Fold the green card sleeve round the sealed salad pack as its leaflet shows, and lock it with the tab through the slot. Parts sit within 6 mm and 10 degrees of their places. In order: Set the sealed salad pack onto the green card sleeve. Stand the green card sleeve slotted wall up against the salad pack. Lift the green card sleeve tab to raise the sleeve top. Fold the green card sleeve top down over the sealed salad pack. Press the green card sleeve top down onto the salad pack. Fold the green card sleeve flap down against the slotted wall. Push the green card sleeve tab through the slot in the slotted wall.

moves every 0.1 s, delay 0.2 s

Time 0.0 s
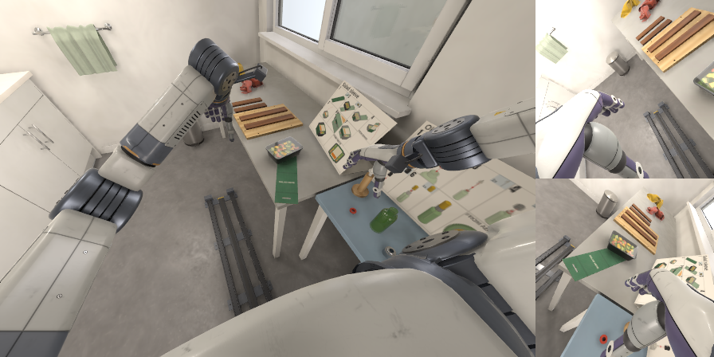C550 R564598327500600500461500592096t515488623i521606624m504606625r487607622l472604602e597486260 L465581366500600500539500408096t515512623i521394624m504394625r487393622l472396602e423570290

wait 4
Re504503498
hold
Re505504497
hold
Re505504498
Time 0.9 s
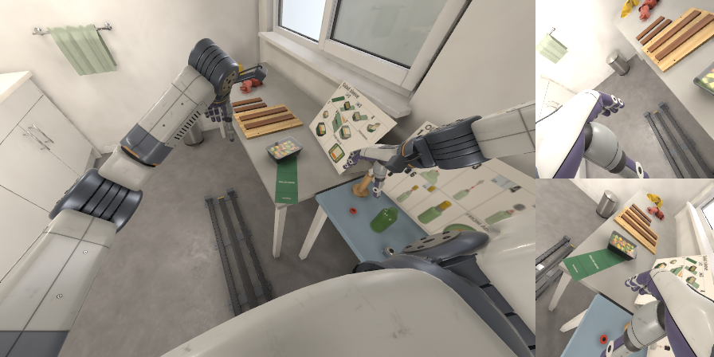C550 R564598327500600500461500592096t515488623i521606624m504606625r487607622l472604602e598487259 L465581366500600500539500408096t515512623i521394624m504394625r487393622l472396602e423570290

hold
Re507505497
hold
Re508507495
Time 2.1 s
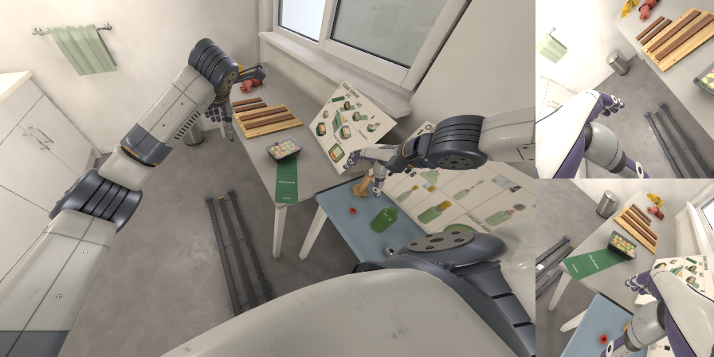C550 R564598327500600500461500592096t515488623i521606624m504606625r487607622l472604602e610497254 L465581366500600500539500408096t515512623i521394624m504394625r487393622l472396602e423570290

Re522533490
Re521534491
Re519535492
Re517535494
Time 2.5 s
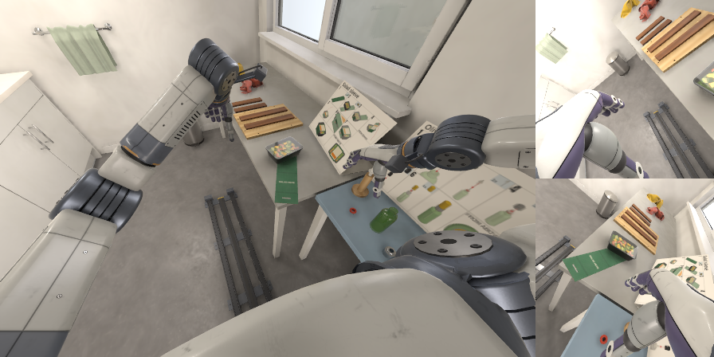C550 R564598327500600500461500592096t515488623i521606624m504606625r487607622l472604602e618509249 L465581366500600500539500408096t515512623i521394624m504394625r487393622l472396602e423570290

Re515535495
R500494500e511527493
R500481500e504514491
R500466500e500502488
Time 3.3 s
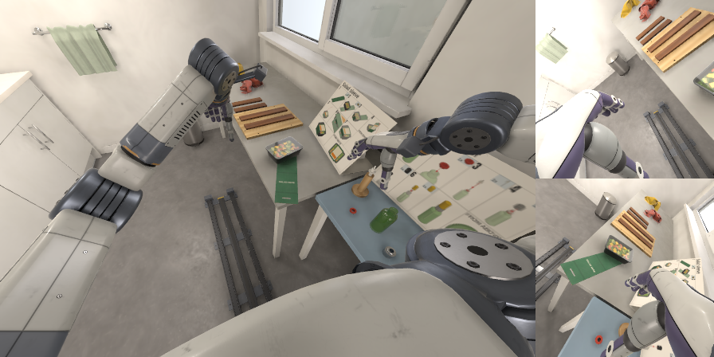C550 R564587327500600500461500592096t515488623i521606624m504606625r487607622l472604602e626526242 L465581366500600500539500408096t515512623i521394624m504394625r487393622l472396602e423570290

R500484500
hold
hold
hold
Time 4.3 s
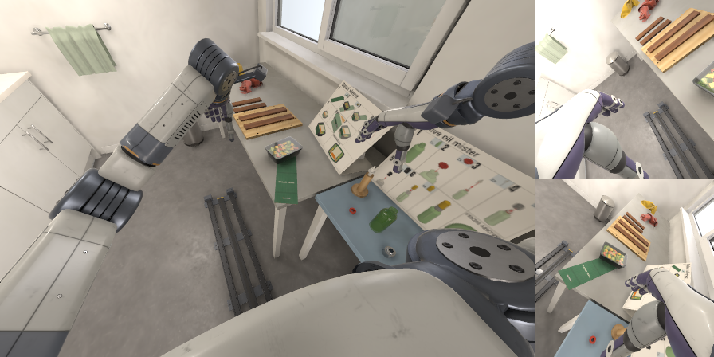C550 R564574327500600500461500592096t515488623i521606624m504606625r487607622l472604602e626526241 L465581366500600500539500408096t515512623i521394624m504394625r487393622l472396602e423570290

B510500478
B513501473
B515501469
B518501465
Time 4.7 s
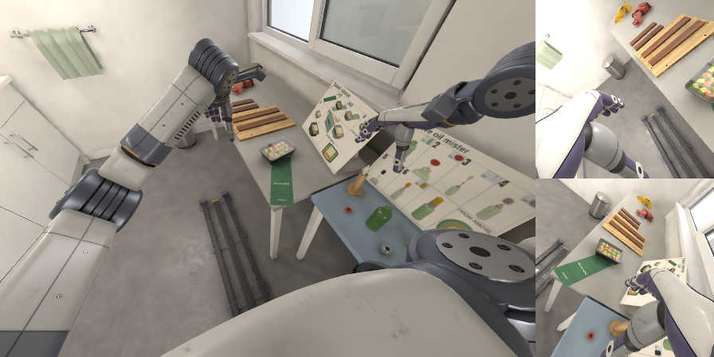C550 R564574327500600500461500592096t515488623i521606624m504606625r487607622l472604602e626526241 L465581366500600500539500408096t515512623i521394624m504394625r487393622l472396602e423570290

B521502462
B524503458
B527504454
B530506450
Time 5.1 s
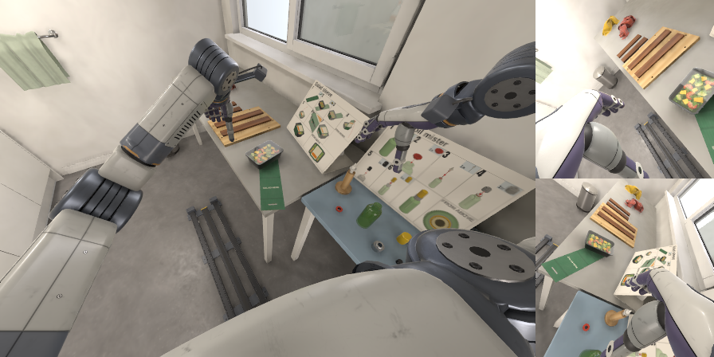C550 R564574327500600500461500592096t515488623i521606624m504606625r487607622l472604602e626526241 L465581366500600500539500408096t515512623i521394624m504394625r487393622l472396602e423570290

B533508447
B537510443
B540513440
B544516437
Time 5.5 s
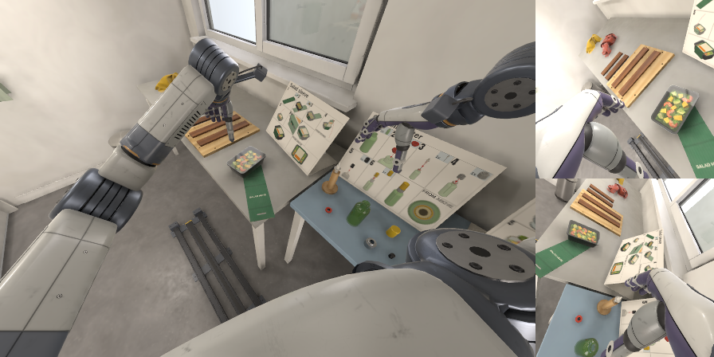C550 R564574327500600500461500592096t515488623i521606624m504606625r487607622l472604602e626526241 L465581366500600500539500408096t515512623i521394624m504394625r487393622l472396602e423570290

B546520435
B548524432
B550527430
B552532427
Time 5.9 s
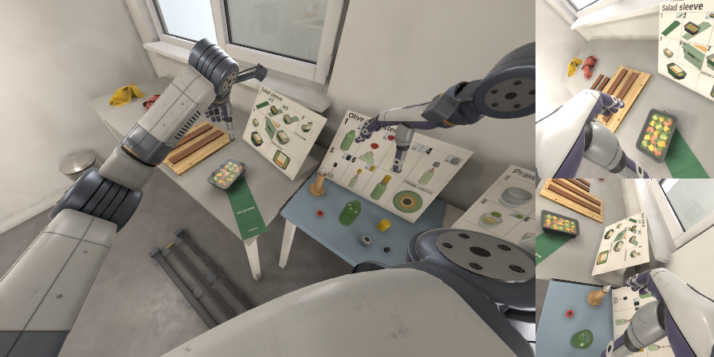C550 R564574327500600500461500592096t515488623i521606624m504606625r487607622l472604602e626526241 L465581366500600500539500408096t515512623i521394624m504394625r487393622l472396602e422570290

B552537426
B552541425
B551545424
B550550422
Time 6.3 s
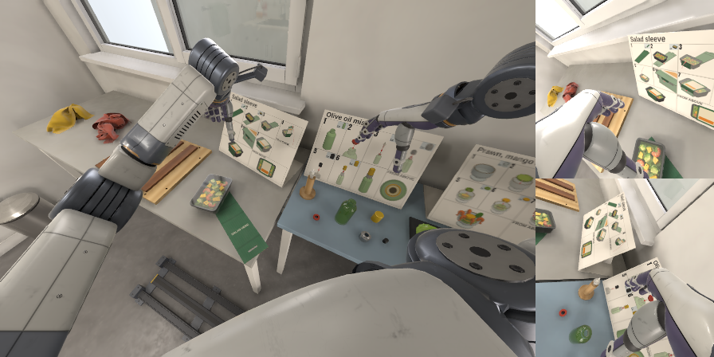C550 R564574327500600500461500592096t515488623i521606624m504606625r487607622l472604602e626526241 L465581366500600500539500408096t515512623i521394624m504394625r487393622l472396602e422570290

B549555421
B547559420
B542561421
B538564420
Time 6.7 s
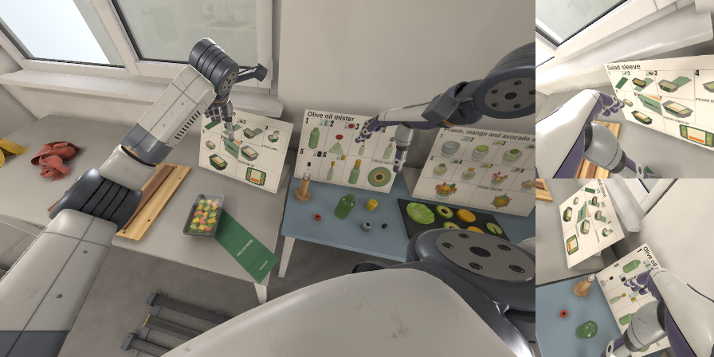C550 R564574327500600500461500592096t515488623i521606624m504606625r487607622l472604602e625526241 L465581366500600500539500408096t515512623i521394624m504394625r487393622l472396602e422570290

B534565421
B530566421
B525567422
B520568422
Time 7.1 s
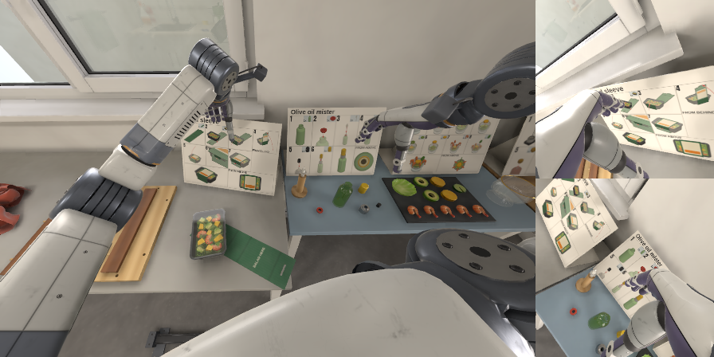C550 R564574327500600500461500592096t515488623i521606624m504606625r487607622l472604602e626526241 L465581366500600500539500408096t515512623i521394624m504394625r487393622l472396602e423570290

B516565425
B512563427
B507562427
B503558430
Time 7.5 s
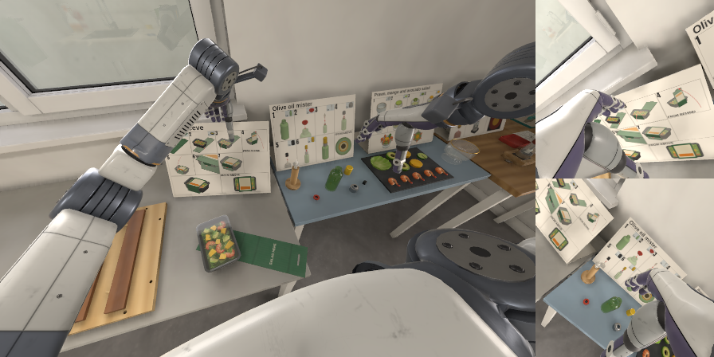C550 R564573327500600500461500592096t515488623i521606624m504606625r487607622l472604602e626526241 L465581366500600500539500408096t515512623i521394624m504394625r487393622l472396602e423570290

B501554433
B498551434
B495547436
B494543439
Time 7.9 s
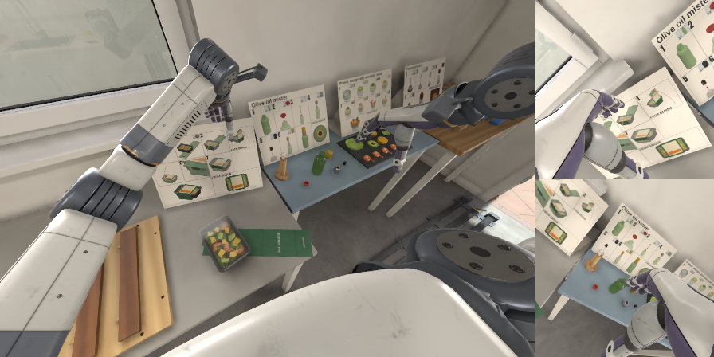C550 R564573327500600500461500592096t515488623i521606624m504606625r487607622l472604602e626526241 L465581366500600500539500408096t515512623i521394624m504394625r487393622l472396602e423570290

B492539444
B491535447
B491531450
B491528453
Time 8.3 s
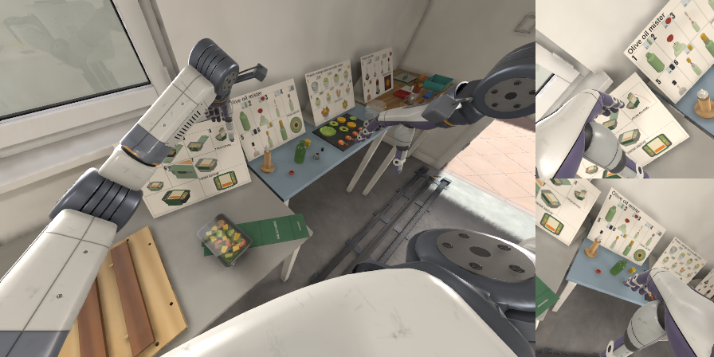C550 R564574327500600500461500592096t515488623i521606624m504606625r487607622l472604602e626526241 L465581366500600500539500408096t515512623i521394624m504394625r487393622l472396602e423570290

B491524458
B491520462
B493517465
B493514469
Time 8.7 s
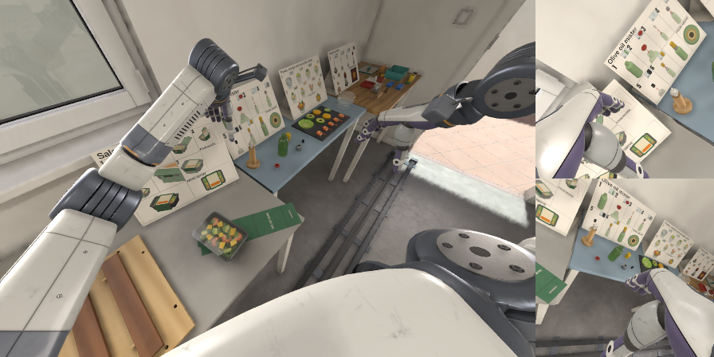C550 R564574327500600500461500592096t515488623i521606624m504606625r487607622l472604602e626526241 L465581366500600500539500408096t515512623i521394624m504394625r487393622l472396602e423570290

B493512474
B495510479
B496507483
B497505487
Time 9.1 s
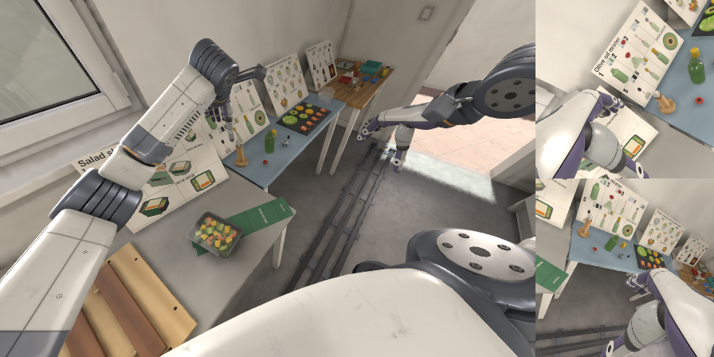C550 R564574327500600500461500592096t515488623i521606624m504606625r487607622l472604602e626526241 L465581366500600500539500408096t515512623i521394624m504394625r487393622l472396602e423570290

B498503491
hold
hold
hold
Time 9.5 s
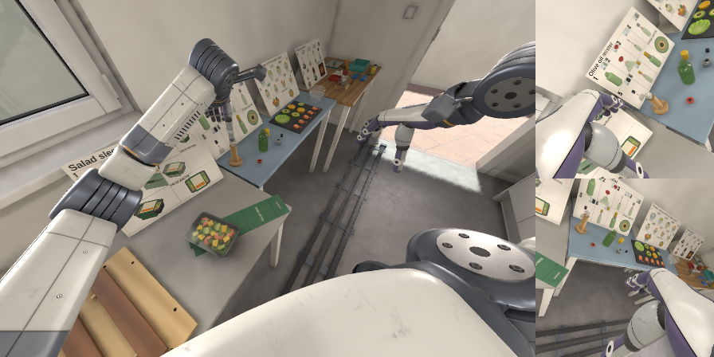C550 R564574327500600500461500592096t515488623i521606624m504606625r487607622l472604602e626526241 L465581366500600500539500408096t515512623i521394624m504394625r487393622l472396602e423570290

hold
hold
hold
R500501500 L500501500
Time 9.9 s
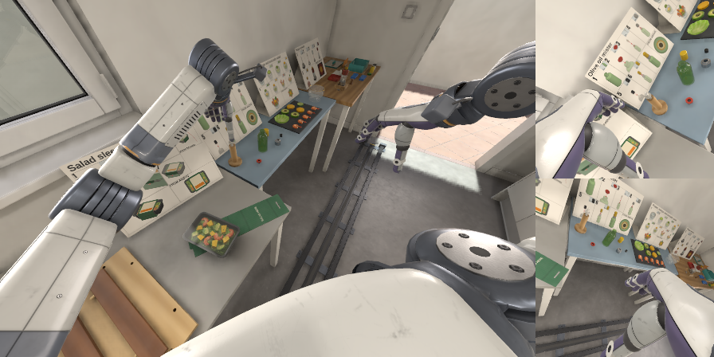C550 R564574327500600500461500592096t515488623i521606624m504606625r487607622l472604602e626526241 L465581366500600500539500408096t515512623i521394624m504394625r487393622l472396602e423570290

R500506500e500506500 L500506500e500506500
R500513500e500514500 L500513500e500513500
R500521500e500520500 L500521500e500520500
R500526500e500521500 L500526500e500524499
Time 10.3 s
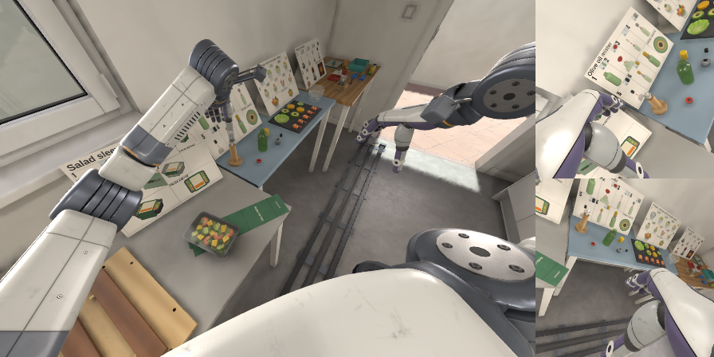C550 R564574327500600500461500592096t515488623i521606624m504606625r487607622l472604602e626525241 L465582366500600500539500408096t515512623i521394624m504394625r487393622l472396602e423569290

R500526500e500520500 L500526500e500524499
R500523500e500520500 L500522500e500522500
R500521500e500521500 L500521500e500521500
R500520500e500521500 L500521500e500521500
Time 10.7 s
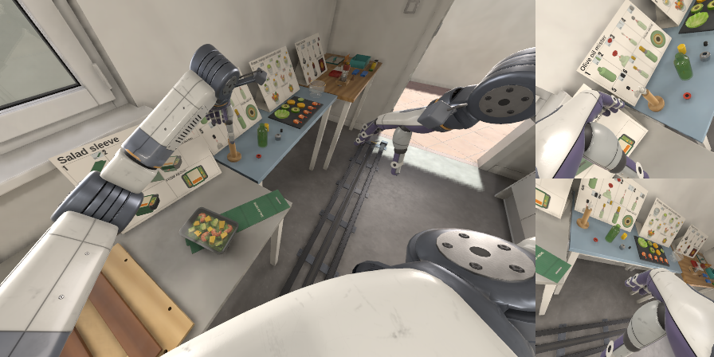C550 R564576327500600500461500592096t515488623i521606624m504606625r487607622l472604602e626525241 L465583366500600500539500408096t515512623i521394624m504394625r487393622l472396602e422570289

R500520500e500521500 L500521500e500520500
R500520500e500520500 L500520500e500520500
R500519500e500520500 L500518500e500519500
R500519500e500520500 L500518500e500519500
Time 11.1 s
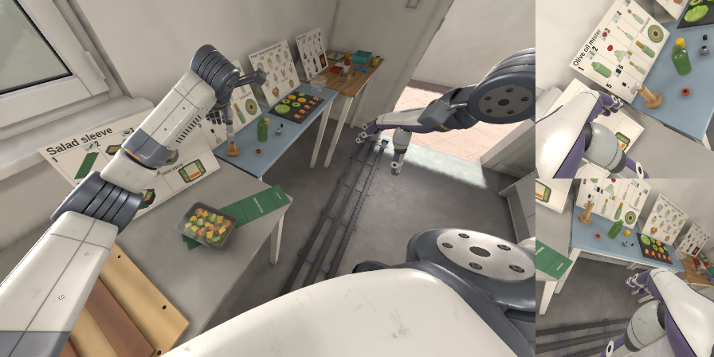C550 R564576327500600500461500592096t515488623i521606624m504606625r487607622l472604602e626525241 L465584366500600500539500408096t515512623i521394624m504394625r487393622l472396602e422570289

R500518500e500520500 L500518500e500519500
R500516500e500520500 L500516500e501518501
R500509500e500516500 L500509500e501512501
Re500508500 L500503500
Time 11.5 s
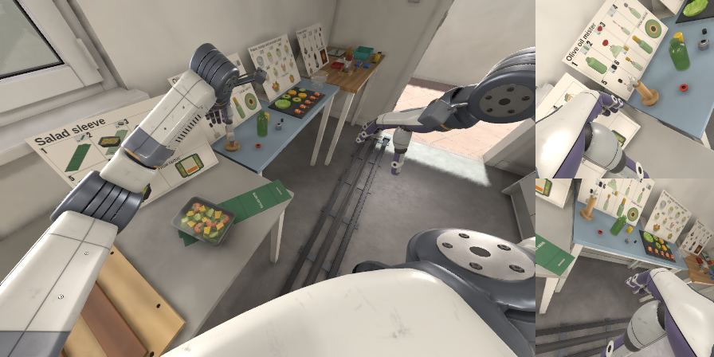C550 R564575327500600500461500592096t515488623i521606624m504606625r487607622l472604602e626525241 L465583366500600500539500408096t515512623i521394624m504394625r487393622l472396602e422570289

hold
R500500500
hold
hold
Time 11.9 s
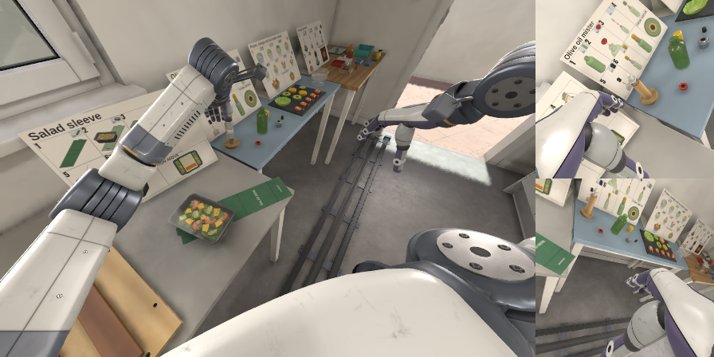C550 R564573327500600500461500592096t515488623i521606624m504606625r487607622l472604602e626526241 L465581366500600500539500408096t515512623i521394624m504394625r487393622l472396602e423570290

hold
Ri499500500m500490500r500497501
Ri497500500m500466493r500476499l501488505
Ri495500500m501445471r501442481l504457504
Ri495500500m502452457r502441455l507438480
Rm502474462r503463450l506451456
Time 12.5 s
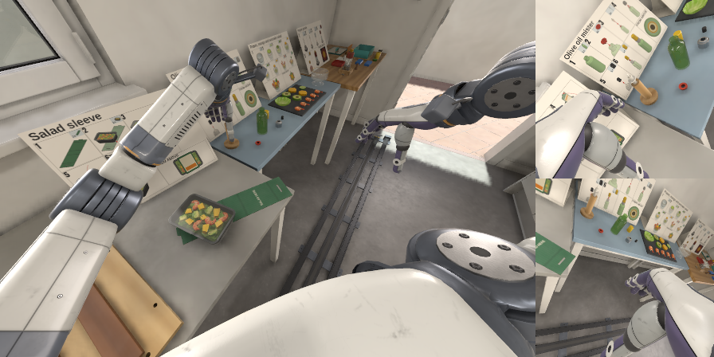C550 R564574327500600500461500592096t515488623i520606624m504592624r487599623l472601604e626526241 L465581366500600500539500408096t515512623i521394624m504394625r487393622l472396602e423570290

Rm501493480r501490469l503479458
Rm500498493r501499490l500498479
Rm500500495r500500498l500500495
Rr500500498l501500498
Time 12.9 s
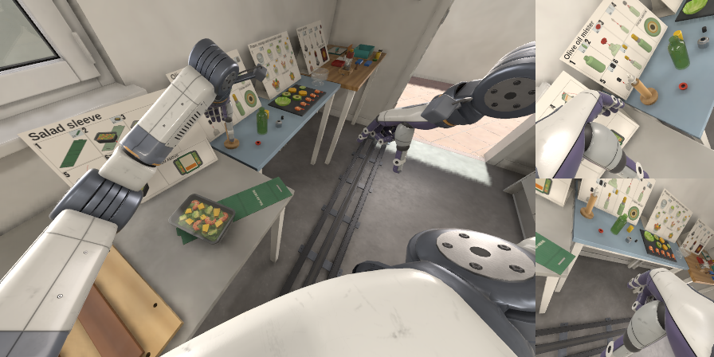C550 R564574327500600500461500592072t515488623i515605624m506544579r490539572l479537568e626526241 L465581366500600500539500408096t515512623i521394624m504394625r487393622l472396602e423570290

Rr500501495l500501496 Lt500503499i500496498m500498499
Rr500501496l500501497 Lt500511495i500486493m500491496r500495498l500498499
Rr500500498 Lt500518489i500481488m500485491r500489494l499493495
Lt504520485i500480486m500485489r500481487l498485488
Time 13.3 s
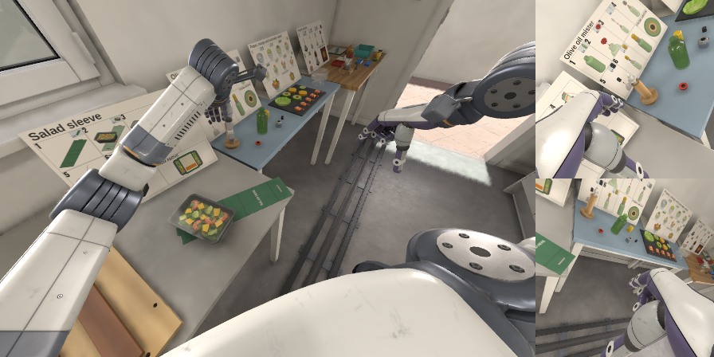C550 R564574327500600500461500592072t515488623i515605624m506544574r490540568l479538561e626526241 L465581366500600500539500408096t515513623i521394624m504393625r487393622l472396602e423570290

Lt500513488i500487488m500485488l498484485
Lt499507493m500490491r500492493l499488489
Lm500494495r500493494
Ll499496495
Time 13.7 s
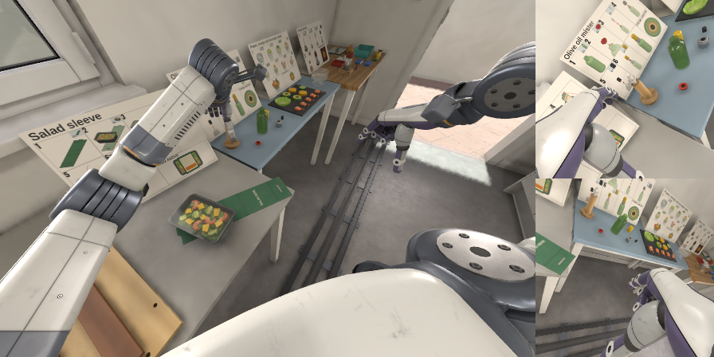C550 R564574327500600500461500592072t515488623i515605624m506544574r490540566l479539560e626526241 L465581366500600500539500408096t517534609i521373610m504376613r487376610l470383592e423570290

R499500501 L499500499500501500500t500497503i500505504m500505504r500502502l501501501
R491502512500499500500 L496498487500506500500t500495505r500505504e481498495
R482504526 L491495471500512500500m500504504e461496488
R471506540500498500500 L485494456500519500500t500499501m500499500e443489480
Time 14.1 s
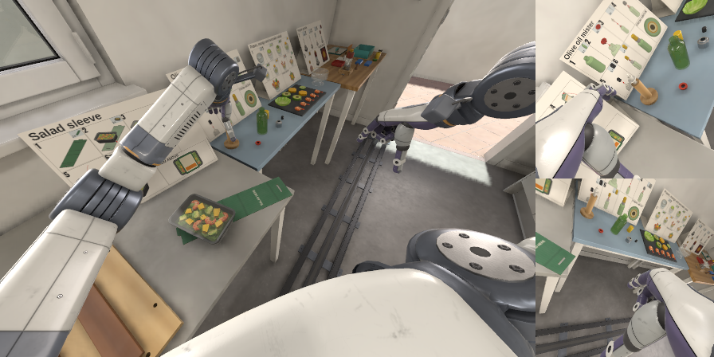C550 R564574327500600500461500592072t515488623i515605624m506544574r490540566l479539560e626526241 L465581366500600500539500408096t515536607i521372608m504371609r487370606l470377586e422570290

R466507547500497500500 L483495448500523500500t500494503i500504502m500501500e435482472
R468507543500497500500 L484498450499521500500t500499501i500499500m500501500e444487471
R475505534 L488500459499517499500t500497502i500502501m500503501e461498475
R480504528501498500500 L491502466499514499500t500494504i500504502m500503502
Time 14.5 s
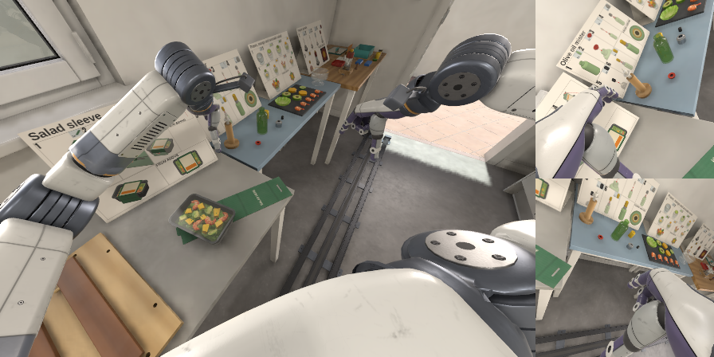C550 R554576341500600500458500591072t515488623i515605624m506544574r490540566l479539560e627530265 L460579351499600501517501401096t515531611i521376612m504374612r487375609l471379588e403566283

R482504528 L491503468499514500500t500502499i500499500m500500501
R480505530 L489512464499516500500i500498499
R478505531500498500500 L487523458499519500500
R483503522 L486535455499519500500
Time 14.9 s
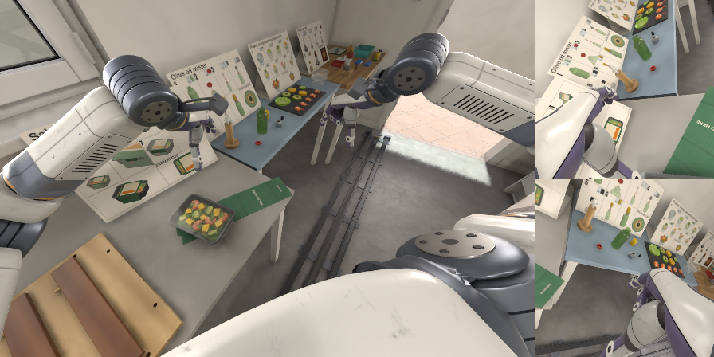C550 R545578354500600500456500590072t515488623i515605624m506544574r490540566l479539560e623551289 L456580336500600501495501400096t515526615i521379614m504377614r487375609l471379588e389567274

R492500509 L486542457499518499500e474535454
L489541462499516499500
L492533470499513500500
L495520483500508500500
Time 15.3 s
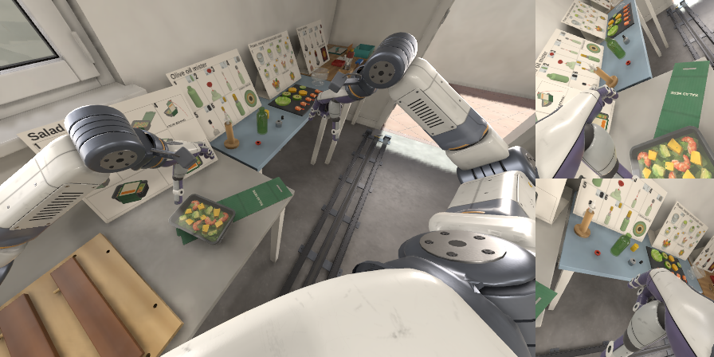C550 R539579363499600499454500589072t515488623i515605624m506544574r490540566l479539560e613570303 L451592319500600501470500405096t515531612i521376612m504376614r487375609l471379588e378578257

hold
L500502499
hold
hold
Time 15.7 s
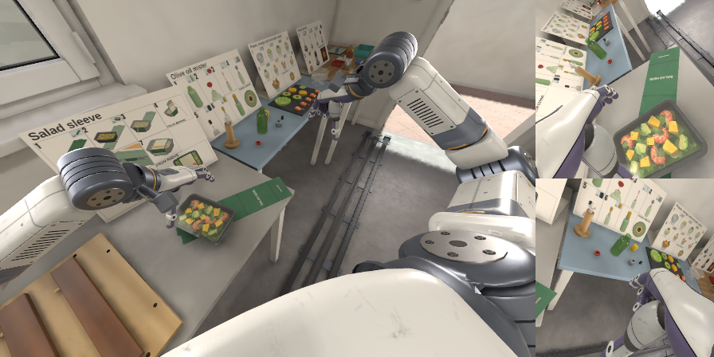C550 R539579363500600500454500589072t515488623i515605624m506544574r490540566l479539560e613570303 L448601311500600501458501409096t515531612i521376612m504376614r487375609l471379588e373584247

hold
hold
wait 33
L501511498501500500500
L501523495503501499500
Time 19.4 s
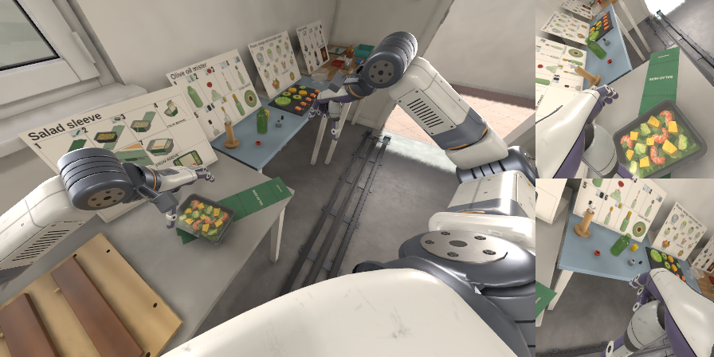C550 R539579363500600500454500589072t515488623i515605624m506544574r490540566l479539560e613570303 L448601311500600500459500409096t515531612i521376612m504376614r487375609l471379588e373584247

L501532494503501498500
R499500499 L501533495503501498500
L501532497
L501528498
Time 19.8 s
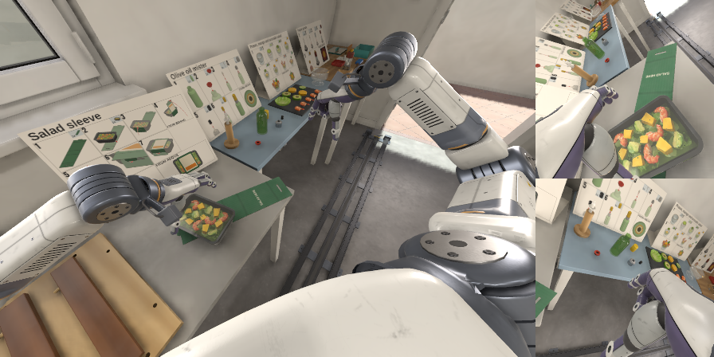C550 R539579363500600500454500589072t515488623i515605624m506544574r490540566l479539560e613570303 L448609310501600503458503409096t515531612i521376612m504376614r487375609l471379588e372588242

L501523500
L500518500
L500510500
hold
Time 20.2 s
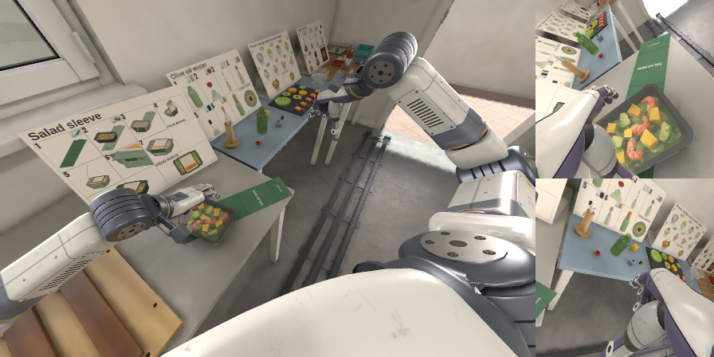C550 R539579363500600500454500589072t515488623i515605624m506544574r490540566l479539560e613570303 L449620309502600504457505410096t515531612i521376612m504376614r487375609l471379588e373594237

hold
hold
Lt500493505i500510508m500511508r500511508l501508508
Lt500488507i500511508m500512508r500512509l501510509
Lt500489507i500513508m500513508r500512508l501510509
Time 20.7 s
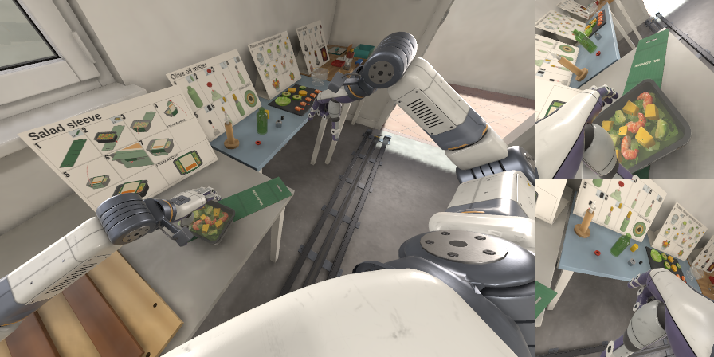C550 R539579363500600500454500589072t515488623i515605624m506544574r490540566l479539560e613570303 L449623309502600505457505410096t515531612i521376612m504376614r487375609l471379588e373595236

Lt500493504i500505503m500513505r500513506l500511508
Lt500502499i500503501m500501500r500501500l500506504
Li500505502r500501500
Lt500495501i500507502m500498498
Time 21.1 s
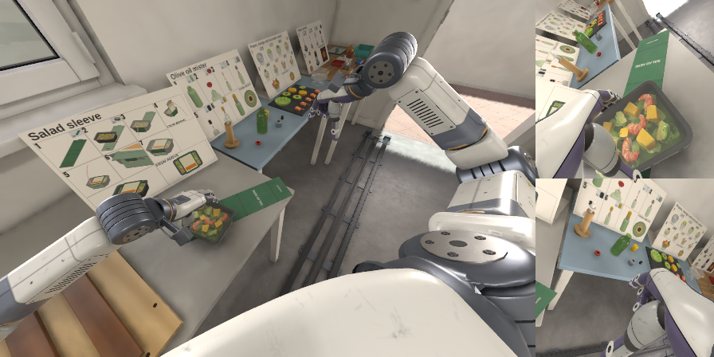C550 R539579363500600500454500589072t515488623i515605624m506544574r490540566l479539560e613570303 L449622309503600505457506410096t515521619i521385620m504390623r487388619l472391599e373595236

Lt500489504i500510504m500503501r500501501
Lm500504501
Lt500489504i500513505m500507503r500502501l500502502
Lt500488503i499517506m500508503r500503501l500504503
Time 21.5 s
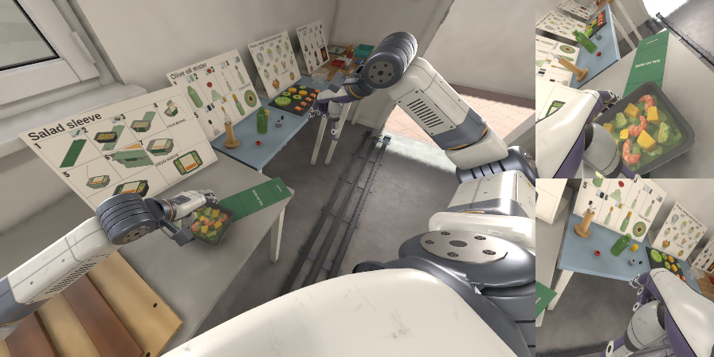C550 R539579363500600500454500589072t515488623i515605624m506544574r490540566l479539560e613570303 L449623309503600505457505410096t515518619i521389621m504390622r487389619l472395601e373595236

Lt500488503i499518506m500508503
hold
hold
L500496501
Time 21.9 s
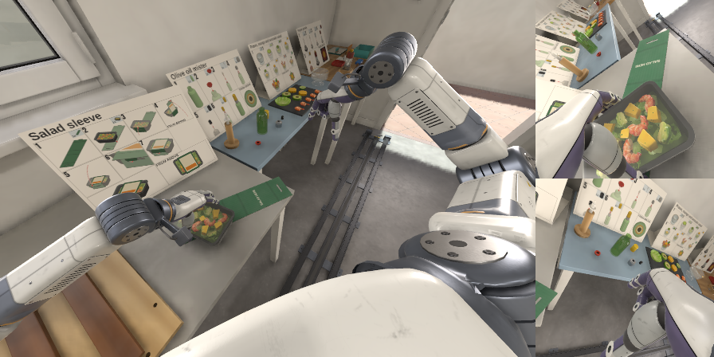C550 R539579363500600500454500589072t515488623i515605624m506544574r490540566l479539560e613570304 L449622309503600505457506410096t515515621i521388621m504392624r487390620l472398604e373595236

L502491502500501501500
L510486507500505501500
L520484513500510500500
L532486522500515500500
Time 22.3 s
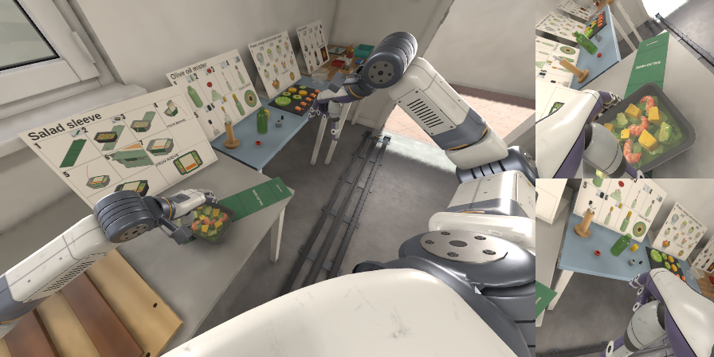C550 R539579363500600500454500589072t515488623i515605624m506544574r490540566l479539560e613570303 L450620310502600505456505410096t516516621i521388621m504393625r487390620l472399604e373594236

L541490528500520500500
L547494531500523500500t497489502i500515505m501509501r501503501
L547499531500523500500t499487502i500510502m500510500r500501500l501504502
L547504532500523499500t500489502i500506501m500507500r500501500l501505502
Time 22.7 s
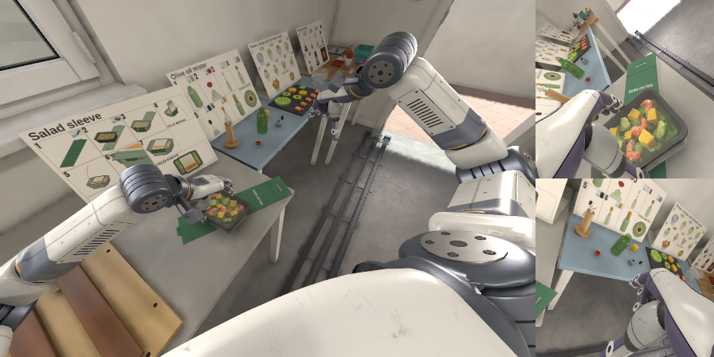C550 R539579363500600500454500589072t515488623i515605624m506544574r490540566l479539560e613570304 L463616319503600504437505423092t515508623i520403626m504398626r487392620l472399604e380593250

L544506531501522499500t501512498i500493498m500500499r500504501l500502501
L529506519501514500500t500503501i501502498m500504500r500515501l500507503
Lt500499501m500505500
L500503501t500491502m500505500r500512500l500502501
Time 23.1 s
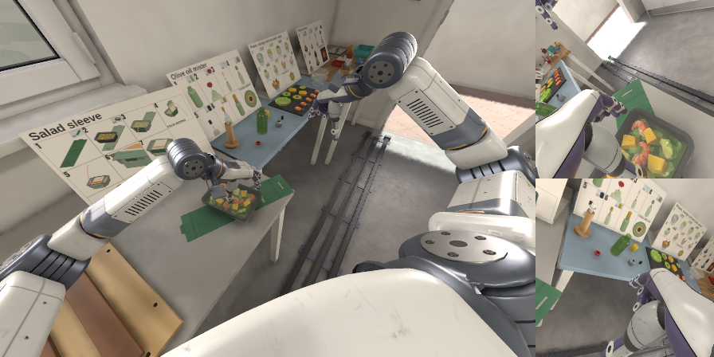C550 R539579363500600500454500589072t515488623i515605624m506544574r490540566l479539560e613570304 L481616331504600502416505446091t515510623i521405627m504403625r488395621l472403606e394591268

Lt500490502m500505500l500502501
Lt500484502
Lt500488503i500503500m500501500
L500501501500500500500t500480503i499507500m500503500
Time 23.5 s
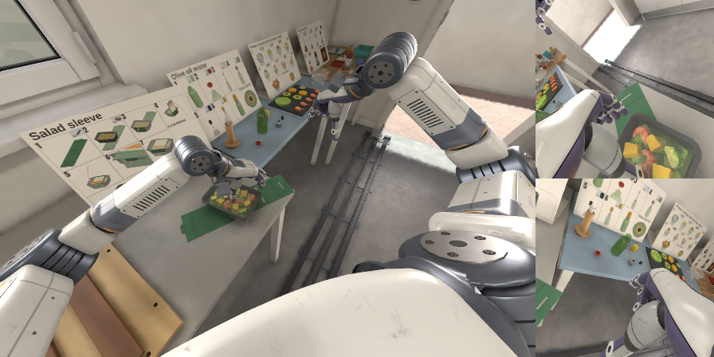C550 R539579363500600500454500589072t515488623i515605624m506544574r490540566l479539560e613570304 L482616332503600503415504447084t515510623i521411626m504410625r488410621l472408608e397591271

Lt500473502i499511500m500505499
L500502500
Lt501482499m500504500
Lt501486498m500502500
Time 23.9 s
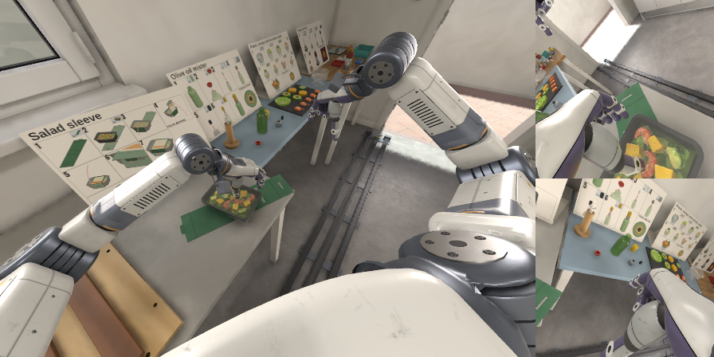C550 R539579363500600500454500589072t515488623i515605624m506544574r490540566l479539560e613570304 L483615332503600503415503448060t515492626i520420626m504415625r488410621l472409609e398590271

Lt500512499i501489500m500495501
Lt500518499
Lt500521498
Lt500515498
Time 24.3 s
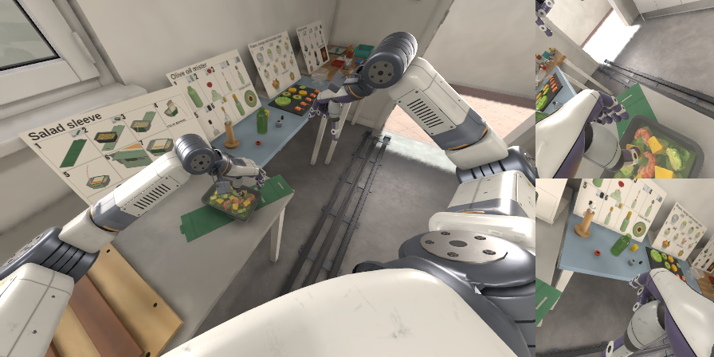C550 R539579363500600500454500589072t515488623i515605624m506544574r490540566l479539560e613570304 L483616332503600503415504448054t515484625i521417626m504414625r488410621l472409609e398590271

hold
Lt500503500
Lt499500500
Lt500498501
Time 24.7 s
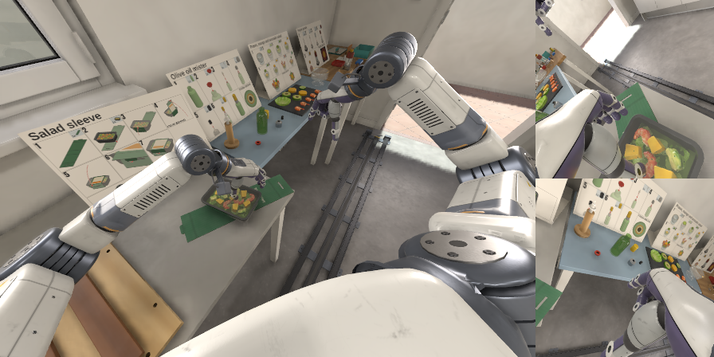C550 R539579363500600500454500589072t515488623i515605624m506544574r490540566l479539560e613570304 L483616332503600503415504447075t515502623i521412626m504411626r488410621l472409609e397590271

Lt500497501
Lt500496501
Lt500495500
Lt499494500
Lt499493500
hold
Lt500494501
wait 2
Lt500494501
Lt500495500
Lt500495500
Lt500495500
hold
